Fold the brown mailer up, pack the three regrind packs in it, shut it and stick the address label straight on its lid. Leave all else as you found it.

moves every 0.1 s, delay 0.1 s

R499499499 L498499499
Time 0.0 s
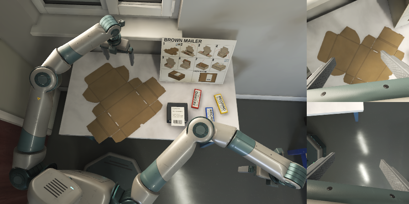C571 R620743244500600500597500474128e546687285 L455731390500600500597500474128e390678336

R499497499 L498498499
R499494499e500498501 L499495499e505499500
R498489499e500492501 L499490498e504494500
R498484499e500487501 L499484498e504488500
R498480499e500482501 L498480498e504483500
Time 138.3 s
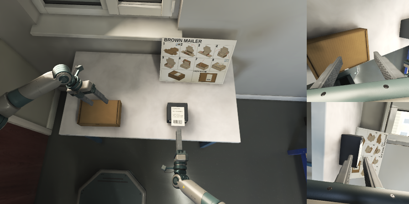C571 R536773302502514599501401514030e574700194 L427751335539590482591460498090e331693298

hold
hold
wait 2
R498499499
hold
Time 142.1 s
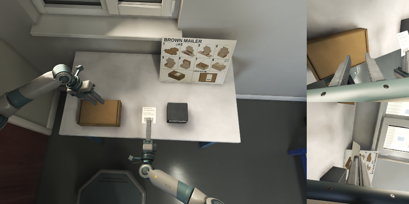C571 R491759313502514599501401514000e561721204 L427751335539590482592460498040e331693298

R433497507e453543524
R432497507e449541523
R433498507e446538522
R433498507e444535522
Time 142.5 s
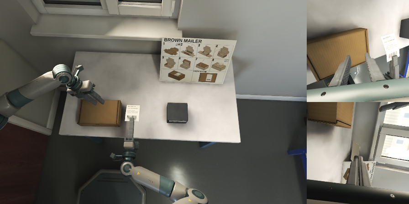C571 R468758316502514599501401514000e545737212 L427751335539590482592460498040e331693298

R433498506e442532522
R433499506e440529521
R433500507e439525520
R433503507e438521518
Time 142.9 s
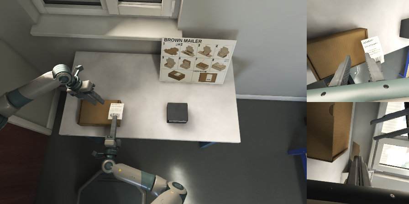C571 R445758319502514599501401514000e525749219 L427751335539590482592460498040e331693298

R437505507e441517516
R456504504
R478501502
hold
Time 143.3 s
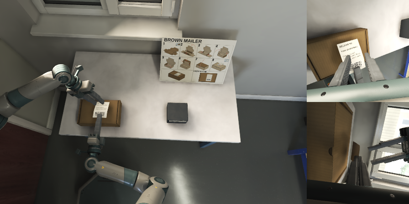C571 R425760321502514599501401514000e504755225 L427751335539590482591460498040e331693298

R501499499500499500500
hold
R500500499 L500500499501500501500
R499504500500500500500 L499507501503499506500
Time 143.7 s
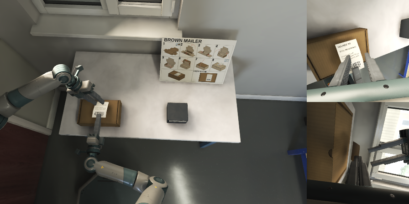C571 R425760321502514599500401514000e503755225 L427751335539590482591460498040e331693298

R499509500500501500500 L498515503505499511500
R500512500 L499521505507499515500
R501512499 L498523506507498517500
R501511498 L498523506508498518500
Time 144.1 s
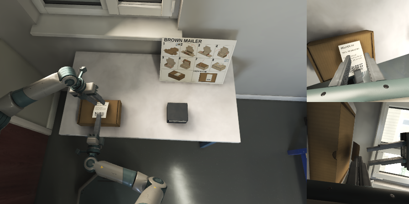C571 R425763322503514599500401514000e502756224 L426756337528595488596472497040e335692299

R500510496 L498523506508498517500
R500510496 L498524506508499516500
R500510496 L498525505507499515500
R500507497 L498524503505499511500e524502502
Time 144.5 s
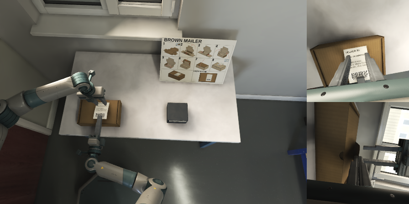C571 R425767321502514599500401514000e502756223 L426765339508600497600492498040e344691301

L499521501503499506500
L499518500
L499515499
L499510499
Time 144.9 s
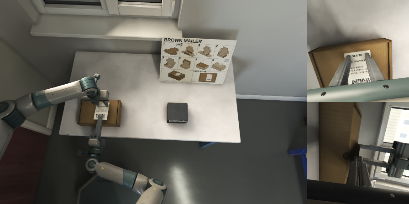C571 R425768320502514599501401514000e502757222 L425773340500600500600500498040e350692301

hold
hold
R500500500
hold
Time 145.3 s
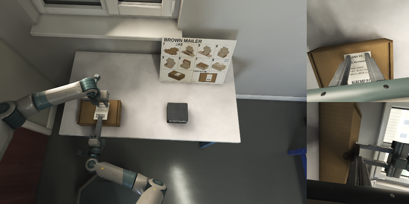C571 R425768321502514599500401514000e502757223 L425773340500600501600500498040e351693301

hold
hold
R500499500500500500514
hold
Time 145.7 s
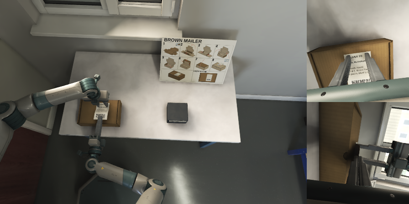C571 R425768321502514599500401514002e502757223 L425773340500600501600500498040e351693301

hold
R500498499
R500497497
R500496492
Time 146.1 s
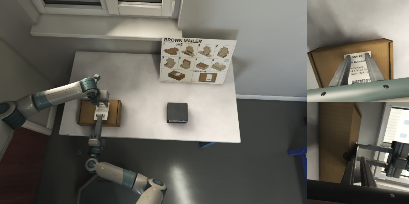C571 R425768321502514599500401514014e502757223 L425773340500600501600500498040e351693301

R500497487
R499495474
R499493460
R499493466
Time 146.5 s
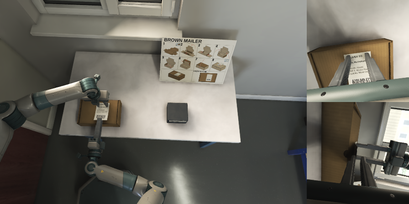C571 R425767315502514599500401514014e502757220 L425773340500600501600500498040e351693301

hold
R500498494
hold
hold
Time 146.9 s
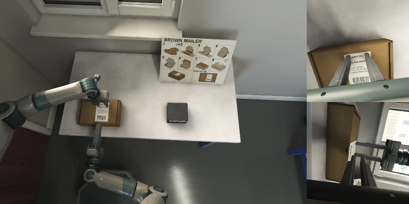C571 R425766308502514599500401514014e503758214 L425773340500600501600500498040e351693301

R499496486e502500496 L499494498
R499494472e503501487 L499486494
R499493462e504502480 L499484479
R499493463 L499489464
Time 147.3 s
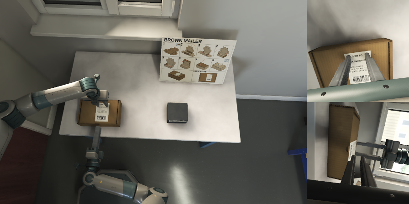C571 R424765303502514599500401514014e504758213 L425771339500600500600500498040e350692301

R499495474 L499505466
L500517481
L500519495
L501511500
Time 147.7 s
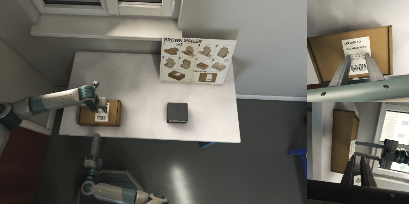C571 R424763294502514599500401514014e504759206 L425773330500600501600500498040e346694300

L500495498
L500486495
L500484480
L499489467
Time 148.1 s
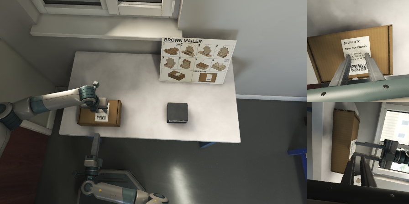C571 R424763295502514599500401514014e504759206 L425771329500600500600500499040e346694300

L499505468e493506497
R500499498 L499517482
L499518495
L500512499
